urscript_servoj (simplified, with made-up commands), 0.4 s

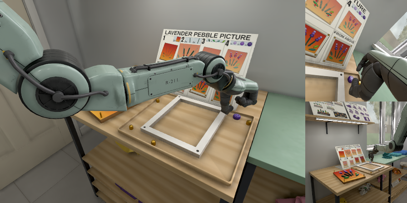R joints 40 24 65 -1 -39 2, 637 -440 53, 17 -15 -97, 74 -64 23, 14, tips 22 33 128, 23 80 130, 8 52 90, -13 48 79. Torso joints 716. Base. Camera 50 -395 416, 77 37 -52, 40 -91 -6
servoj([0.6904, 0.4114, 1.1387, -0.0260, -0.6761, 0.0323])
rq_move(223)
set_thumb([0.022, 0.033, 0.128])
set_index([0.023, 0.080, 0.130])
set_middle([0.008, 0.052, 0.090])
set_ring([-0.013, 0.048, 0.079])
set_torso([0.716])
set_base([0.000, 0.000, 0.0000])

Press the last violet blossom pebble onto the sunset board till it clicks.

servoj([0.7210, 0.4484, 1.0207, 0.0226, -0.5871, -0.0338])
set_thumb([0.022, 0.032, 0.128])
set_base([0.000, 0.000, 0.0001])
